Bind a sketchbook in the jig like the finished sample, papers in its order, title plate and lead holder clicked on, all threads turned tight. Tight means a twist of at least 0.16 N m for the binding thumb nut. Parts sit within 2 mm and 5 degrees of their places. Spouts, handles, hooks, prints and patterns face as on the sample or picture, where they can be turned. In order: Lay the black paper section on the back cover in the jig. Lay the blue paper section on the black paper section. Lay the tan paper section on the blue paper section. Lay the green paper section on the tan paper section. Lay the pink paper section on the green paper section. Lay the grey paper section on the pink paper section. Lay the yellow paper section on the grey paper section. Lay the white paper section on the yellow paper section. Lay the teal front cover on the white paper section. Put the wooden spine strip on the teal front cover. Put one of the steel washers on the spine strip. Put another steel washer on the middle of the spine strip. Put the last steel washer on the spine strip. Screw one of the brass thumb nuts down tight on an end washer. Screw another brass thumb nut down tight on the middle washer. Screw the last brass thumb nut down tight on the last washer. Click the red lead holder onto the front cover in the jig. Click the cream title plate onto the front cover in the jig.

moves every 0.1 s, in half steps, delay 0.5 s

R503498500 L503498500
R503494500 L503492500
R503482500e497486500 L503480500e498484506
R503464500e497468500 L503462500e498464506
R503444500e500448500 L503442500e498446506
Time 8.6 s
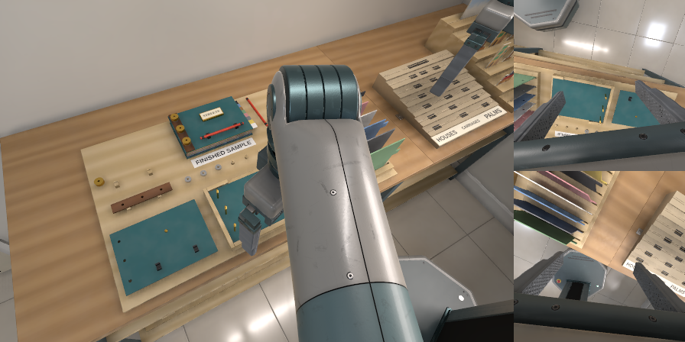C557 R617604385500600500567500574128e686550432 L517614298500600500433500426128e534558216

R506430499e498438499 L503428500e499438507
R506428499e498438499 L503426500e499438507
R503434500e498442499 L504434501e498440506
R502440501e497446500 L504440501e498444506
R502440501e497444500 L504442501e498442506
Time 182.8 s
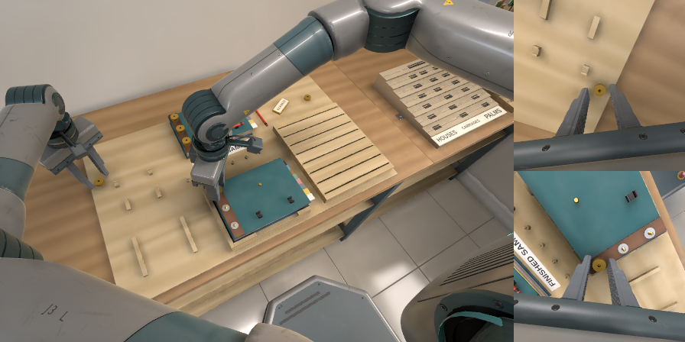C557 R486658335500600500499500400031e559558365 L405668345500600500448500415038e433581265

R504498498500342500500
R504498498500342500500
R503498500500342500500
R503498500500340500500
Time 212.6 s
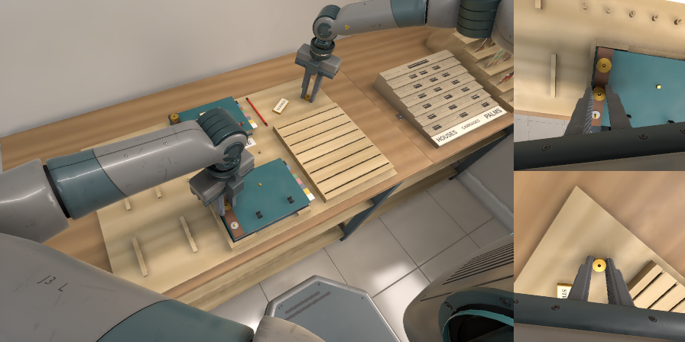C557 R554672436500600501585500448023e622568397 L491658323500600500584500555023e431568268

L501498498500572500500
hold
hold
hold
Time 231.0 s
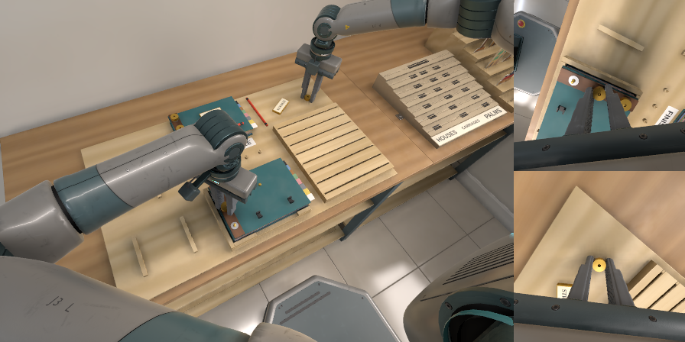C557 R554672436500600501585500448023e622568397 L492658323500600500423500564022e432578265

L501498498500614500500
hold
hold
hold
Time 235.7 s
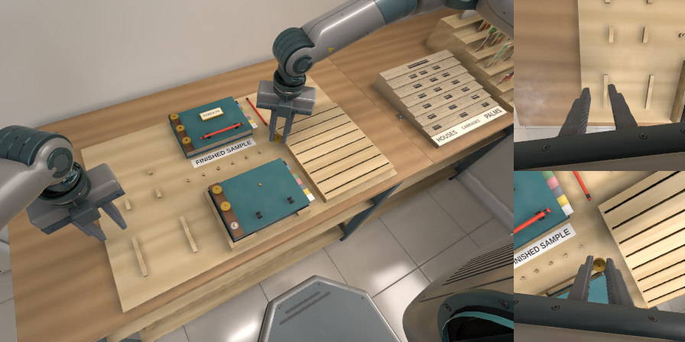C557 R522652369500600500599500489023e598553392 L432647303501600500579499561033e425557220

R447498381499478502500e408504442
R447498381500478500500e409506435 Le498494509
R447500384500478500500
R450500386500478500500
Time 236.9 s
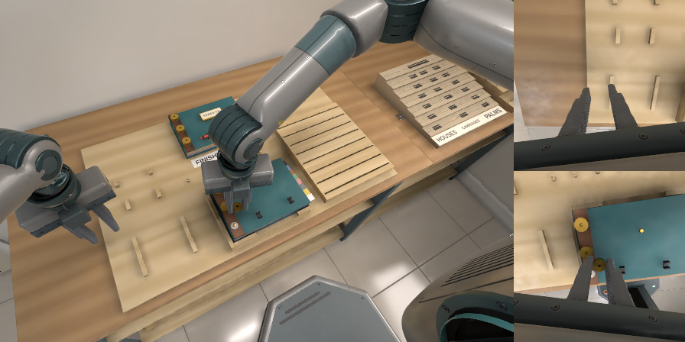C557 R498654320500600500597500522023e561557368 L430647302500600500579500561033e425556220

hold
hold
R503498492
R507498485
R507500475
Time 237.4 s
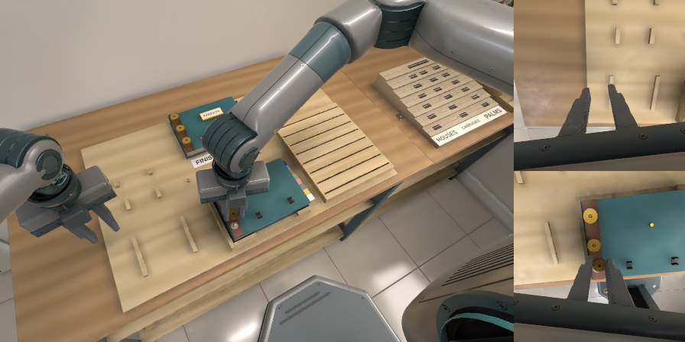C557 R497654317500600500597500524023e560557367 L431647302500600500579500561033e425556220

R508500471501502498500
R507500475
R505502484
R505506491500500500500
R504510495
R504512498
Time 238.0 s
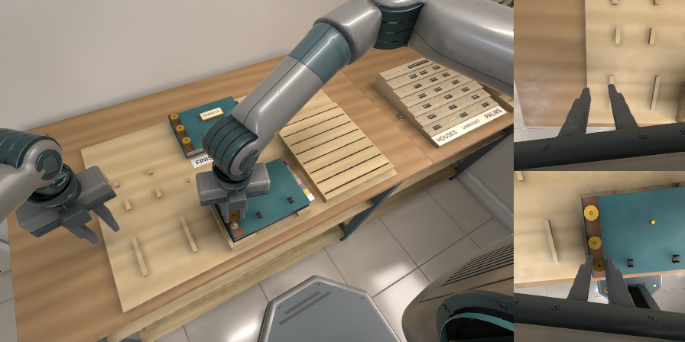C557 R497654315500600500597500524023e559557366 L431647302500600500579500561033e425556220

R503514500
R503514500
R503516500
hold
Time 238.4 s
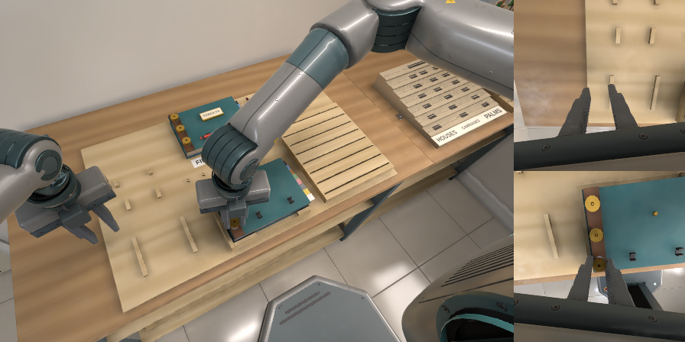C557 R497655313501600500597499523023e558558364 L430647302500600500579500561033e425556220

hold
R502502501
R501488506
R498486522
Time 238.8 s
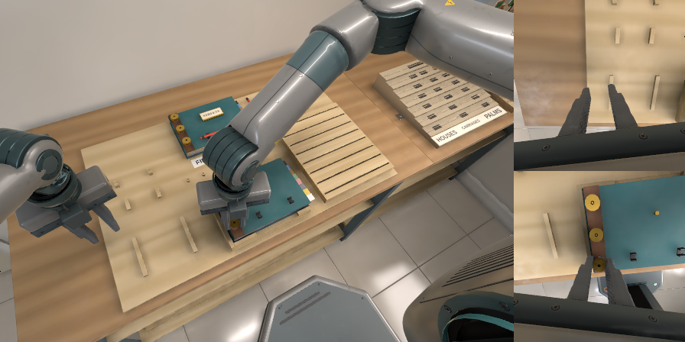C557 R497655313500600500597500523023e558558364 L431647302500600500579500561033e425556220

R494484536
R497488533
R498492522
hold
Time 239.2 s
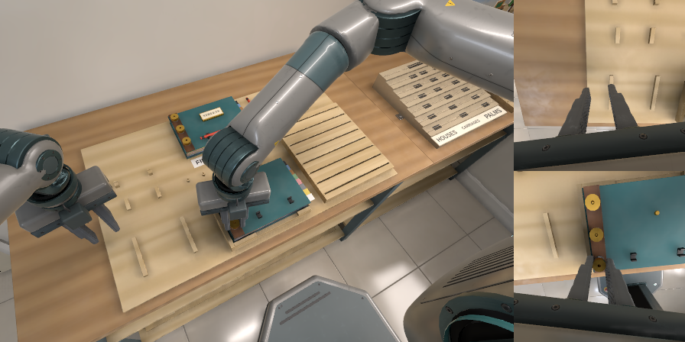C557 R497655312500600500597500523023e558558364 L431647302500600500579500561033e425557220

hold
hold
hold
R506498492
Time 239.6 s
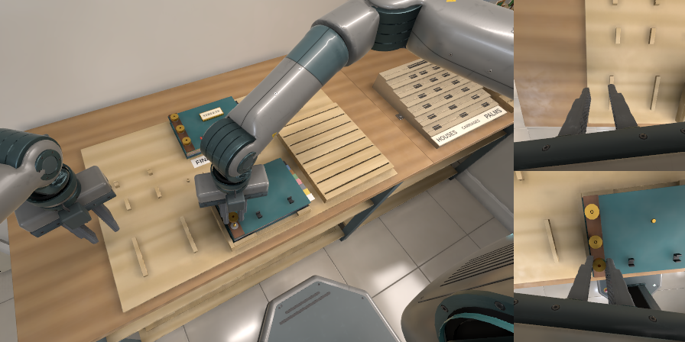C557 R496654317500600500597500523023e559557366 L431647302500600500579500561033e425556220

R507500485
R508500473
R509502469
R508502473
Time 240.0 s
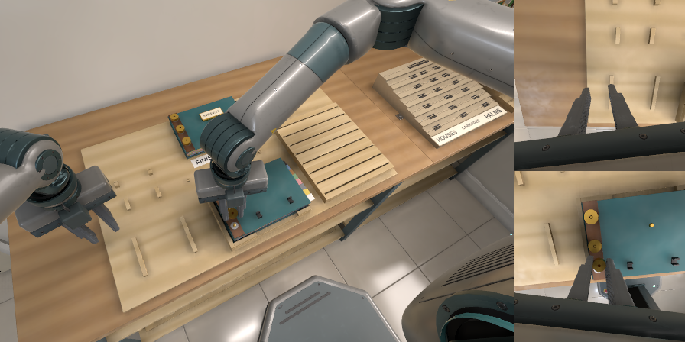C557 R496654318500600500597500523023e559557366 L430647302500600500579500561033e425556220

R507502482
R505504491
R504508495
R504512498
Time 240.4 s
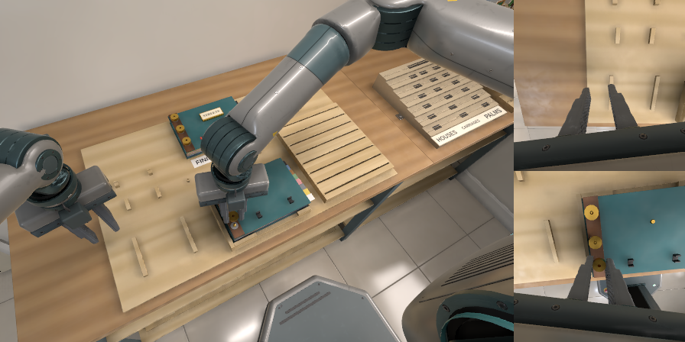C557 R497654315500600500597500523023e558557365 L431647302500600500579500561033e425556220

R503514500
R503514500
hold
R501506498
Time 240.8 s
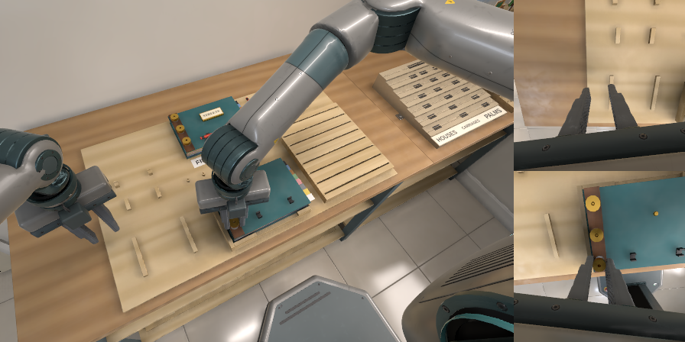C557 R497655313500600500597500523023e558558365 L431647302500600500579500561033e425556220

hold
hold
R501500498502544501500
R501500498502586501500
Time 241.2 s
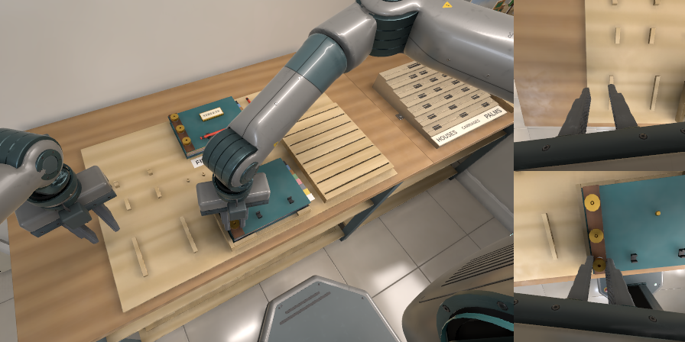C557 R497657313500600500597500523023e558560364 L431647302500600500579500561033e425556220

R501500498500624503500
R501500498500640503500e502510501
R501500498499646502500
R501500498500648503500
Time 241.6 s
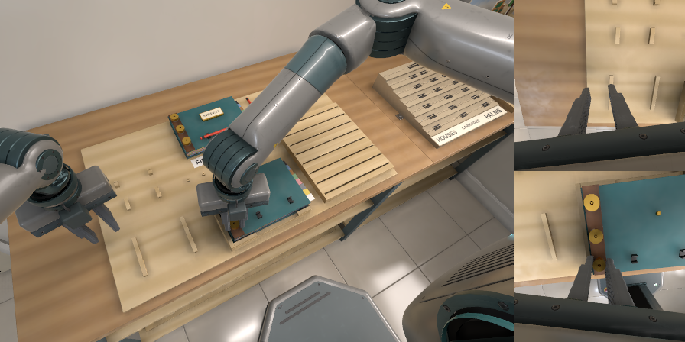C557 R497657313500600500598499520022e558560364 L431647302500600500579500561033e425556220

R501500498500650503500
R501500498500650503500
R501500498500650503500e500512497
R501500498500650503500 Le500504503
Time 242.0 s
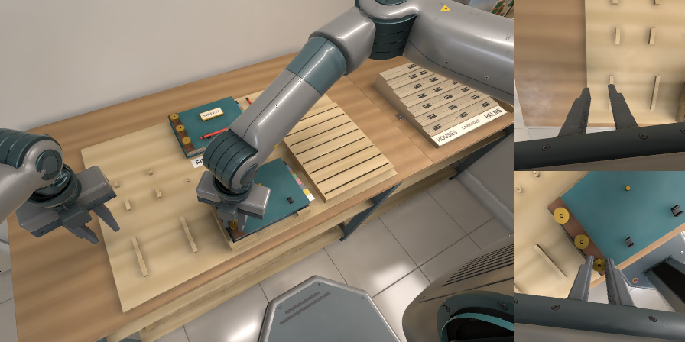C557 R497657313501600500589500455022e558561364 L431647302500600500579500561033e425557220

R501500498502650501500
R501500498502650501500
R500500500500650500500
R500500500500650500500
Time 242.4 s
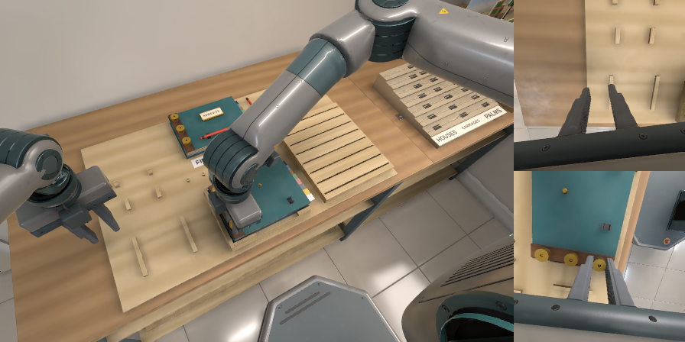C557 R498657313500600500532500405022e558563365 L431647302500600500579500561033e425557220

R500500500500650500500e500516497
R500500500502650501500
R500500500502650501500
R502500501500650500500
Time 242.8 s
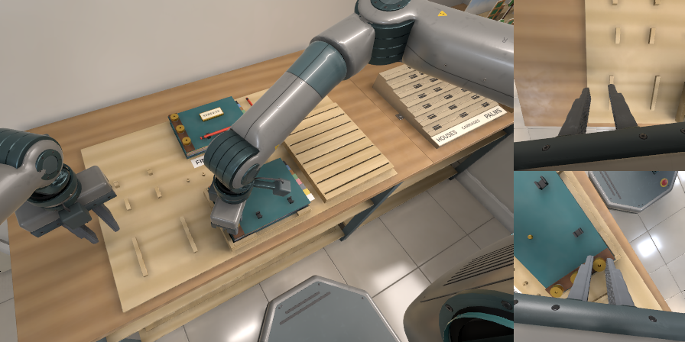C557 R497657313500600500456500410022e559565365 L431647302500600500579500561033e425557220

R502500501500650500500
R502500501500644500500
R502500501500608500500
hold
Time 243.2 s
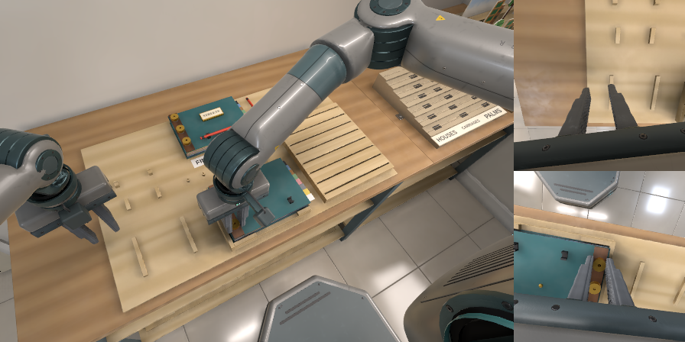C557 R497657312500600500406500467022e560567365 L431647302500600500579500561033e425557220

hold
hold
hold
hold
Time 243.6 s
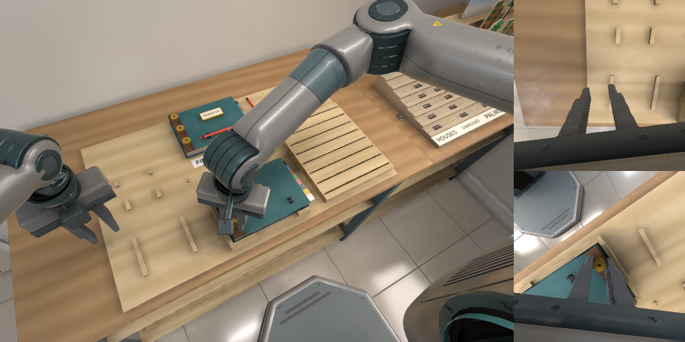C557 R497657312500600500408500539022e560570366 L431647302500600500579500561033e425557220

R503500500500458500510
R503500500500414500509
R503498500500376500500e491480495
R504496498500360500500
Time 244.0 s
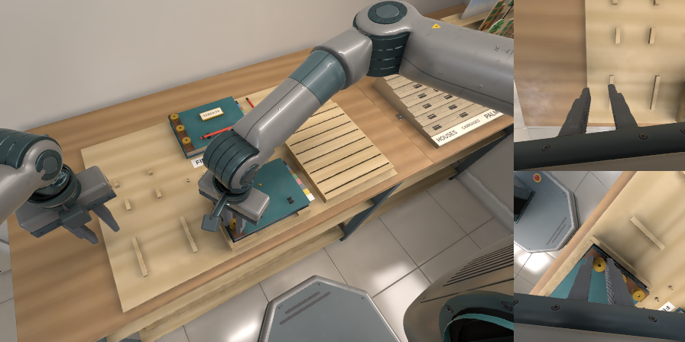C557 R497657312500600500413500550022e561571366 L431647302500600500579500561033e425557220

R504496498500354500500
R501496498500350500500
R501498498500350500500
R503498500500350500500
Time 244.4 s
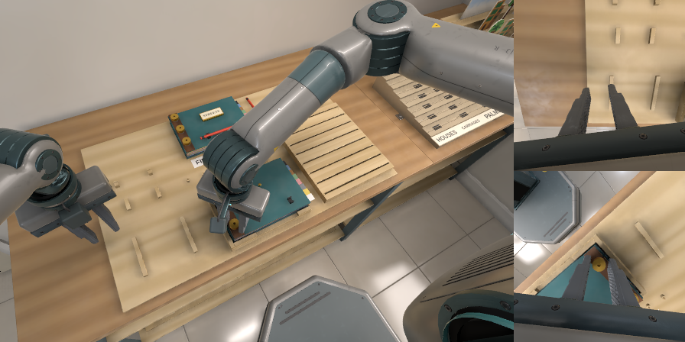C557 R497658313500600500402500519031e560569366 L430647302500600500579500561033e425557220

R503498500500350500500 L503498500
R503498500500350500500
R503498500500350500500
R503498500500350500500
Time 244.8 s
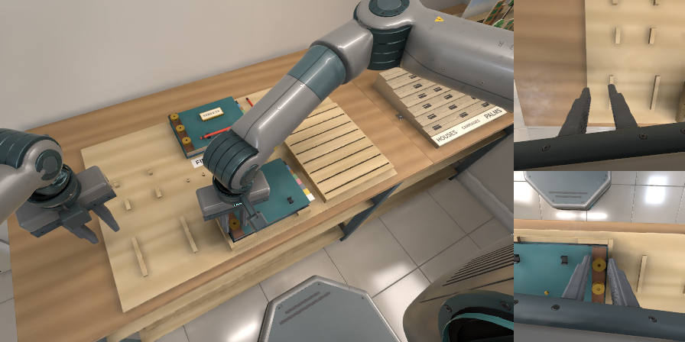C557 R497658313500600500416501445031e559566365 L431647302500600500579500561033e425557220

R503498500500350500500
R503498500500352500500e494488495
R503498500500352500500
R503498500500352500500
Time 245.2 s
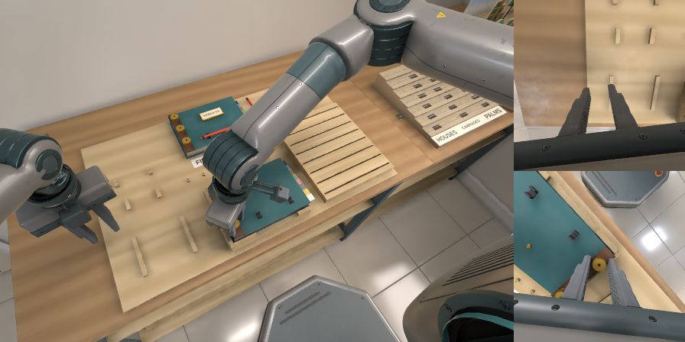C557 R497658313500600501480501402031e559564365 L431647302500600500579500561033e425557220

R504498498498350499500
R504498498498350499500
R503498500500350500500
R503498500500350500500
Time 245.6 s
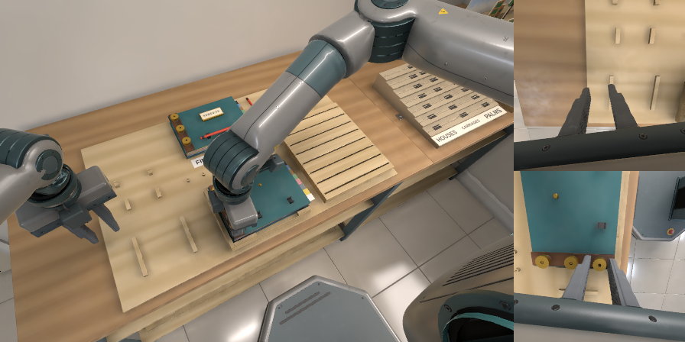C557 R497658313500600501555501416031e558562365 L431647302500600500579500561033e425557220

R503498500500350500500
R501498498500350500500
R501498498500350500500
R501498498500350500500
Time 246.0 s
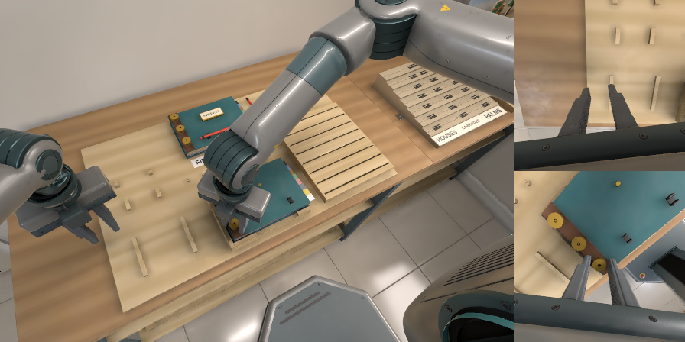C557 R497658313500600500598500480031e558561365 L431647302500600500579500561033e425557220

R503498500500350500500
R503498500500350500500e495490496
R503498500502350501500 Le499498504
R504498498502350501500
